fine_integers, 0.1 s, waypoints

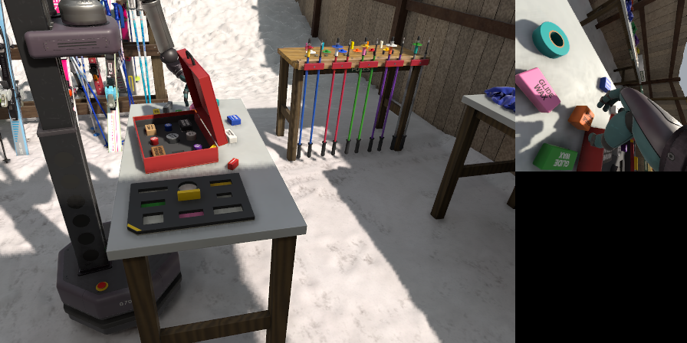R 438 174 849, -18 -47 -86, 94 -35 0, 54, tips 15 12 125, 24 81 125, 6 81 125, -10 40 66, -21 39 59. Base. Camera 83 -1382 1471, 34 78 -52, 92 -38 3
43764,17370,84938,22811,15817,-6196,5351,1479,1223,12452,2391,8056,12526,606,8092,12531,-1013,4018,6598,-2102,3918,5939,0,0,0

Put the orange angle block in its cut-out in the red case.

44144,17342,83790,22824,15823,-6163,5340,1464,1235,12453,2376,8082,12524,601,8176,12528,-1019,4021,6617,-2068,3920,5938,-57,26,0
